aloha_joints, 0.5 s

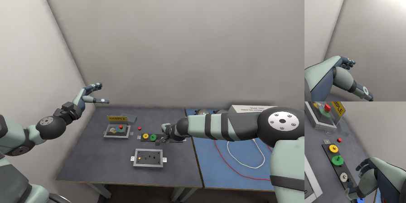R joints 115 1 52 101 36 17 -21, 494 60 57, 0 0 -100, 87 49 0, 23, tips 13 15 91, 13 64 91, 5 37 62, -8 34 56. L joints 170 29 -55 143 -78 25 -12, 445 332 336, 75 -62 -22, -66 -70 -26, 81, tips 13 10 103, 18 -89 104, 3 -89 105, -11 -90 102. Torso joints 687. Base. Camera 135 26 628, 72 21 -66, 28 -96 0
[2.966, 0.505, -0.957, 2.500, -1.362, 0.440, -0.208, 1.00, 0.013, 0.010, 0.103, 0.018, -0.089, 0.104, 0.003, -0.089, 0.105, -0.011, -0.090, 0.102, 2.008, 0.025, 0.913, 1.766, 0.626, 0.291, -0.375, 0.29, 0.013, 0.015, 0.091, 0.013, 0.064, 0.091, 0.005, 0.037, 0.062, -0.008, 0.034, 0.056, 0.687, 0.000, 0.000, 0.000]

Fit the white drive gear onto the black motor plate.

[2.965, 0.506, -0.956, 2.499, -1.361, 0.440, -0.208, 1.00, 0.013, 0.010, 0.103, 0.018, -0.089, 0.104, 0.003, -0.089, 0.105, -0.011, -0.090, 0.102, 1.921, 0.009, 0.894, 1.703, 0.600, 0.328, -0.425, 0.29, 0.013, 0.014, 0.091, 0.013, 0.064, 0.091, 0.005, 0.037, 0.062, -0.008, 0.034, 0.056, 0.688, 0.000, 0.000, 0.000]
